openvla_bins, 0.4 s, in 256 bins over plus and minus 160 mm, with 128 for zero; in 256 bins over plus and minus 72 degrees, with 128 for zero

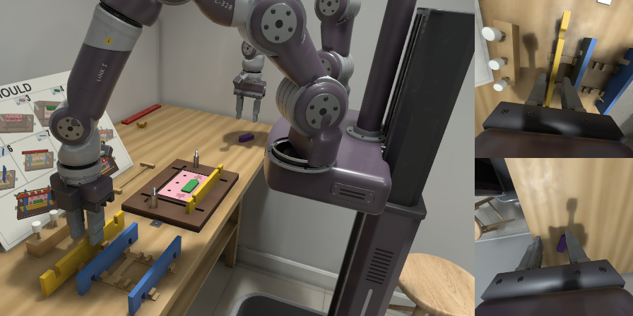R 32 -139 1177, -9 90 43, -95 -21 24, 46. L -281 141 657, -10 90 43, 94 22 -25, 32. Base. Camera 494, 9 -90 -43

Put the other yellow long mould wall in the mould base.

128 128 128 128 128 128 124 126 140 135 128 128 128 86 128 128 128
